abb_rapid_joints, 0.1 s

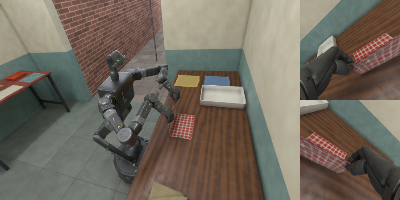R joints 81 41 -69 125 51 -94 75, 460 -115 167, 3 5 -100, 100 0 3, 0, tips 19 40 124, 22 55 126, 3 53 126, -13 48 122, -28 49 109. L joints 86 43 -74 125 53 -92 78, 459 117 167, 3 -6 -100, -100 -1 -3, 0, tips 16 -41 124, 22 -53 127, 4 -49 125, -13 -47 122, -28 -49 109. Torso joints 253. Base. Camera 709 -959 986, -33 74 -58, 94 31 -13
T_ROB_R: MoveAbsJ [81.2,41.2,-69.0,124.5,51.0,-94.5,75.4], vmax, fine, tool0;
T_ROB_R: g_MoveTo 0.0;
T_ROB_R: Set_thumb [18.6,40.4,123.6];
T_ROB_R: Set_index [21.8,55.3,126.4];
T_ROB_R: Set_middle [3.2,53.0,126.0];
T_ROB_R: Set_ring [-12.7,47.6,121.9];
T_ROB_R: Set_little [-27.8,49.2,109.4];
T_ROB_L: MoveAbsJ [85.5,42.7,-74.1,124.8,52.6,-91.7,78.3], vmax, fine, tool0;
T_ROB_L: g_MoveTo 0.0;
T_ROB_L: Set_thumb [16.2,-40.6,123.9];
T_ROB_L: Set_index [22.4,-53.1,126.5];
T_ROB_L: Set_middle [3.9,-48.9,124.7];
T_ROB_L: Set_ring [-12.9,-47.5,121.8];
T_ROB_L: Set_little [-28.0,-49.0,109.3];
Set_torso [252.6];
Set_base [0.0,0.0,0.0];

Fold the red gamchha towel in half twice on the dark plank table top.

T_ROB_R: MoveAbsJ [80.1,42.2,-70.8,127.5,48.5,-94.1,77.9], vmax, fine, tool0;
T_ROB_R: Set_thumb [20.0,72.5,106.4];
T_ROB_R: Set_index [19.5,33.9,116.8];
T_ROB_R: Set_middle [4.7,41.4,120.0];
T_ROB_R: Set_ring [-12.2,47.9,121.9];
T_ROB_L: MoveAbsJ [83.9,43.6,-75.1,128.0,49.9,-91.9,80.4], vmax, fine, tool0;
T_ROB_L: Set_thumb [20.2,-73.4,106.7];
T_ROB_L: Set_index [18.5,-29.3,115.3];
T_ROB_L: Set_middle [4.5,-41.0,120.0];
T_ROB_L: Set_ring [-12.9,-47.4,121.8];
T_ROB_L: Set_little [-27.9,-48.9,109.4];
Set_torso [253.6];
